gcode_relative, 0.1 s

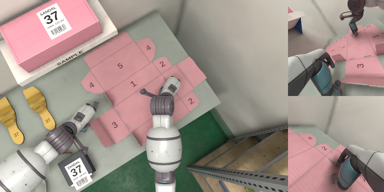R 629 -634 18, 15 3 -99, 36 -93 2, 12, tips 22 36 148, 24 83 146, 8 56 80. L 669 -255 78, 8 -5 -100, -59 81 -9, 31, tips 24 -23 138, 24 -95 139, 9 -55 93. Base. Camera 392 -375 1245, 21 -12 -97, -49 -87 0

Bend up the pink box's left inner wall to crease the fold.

T1 G91 G1 X-0.1 Y0.1 Z3.0 A0.0 B0.0 C0.0 S0.0
T2 G91 G1 X-2.4 Y2.8 Z12.3 A-0.6 B-0.2 C0.0 S46.6
T2 M100 (thumb) -2.0 0.0 0.9
T2 M100 (index) -0.2 -1.3 2.5
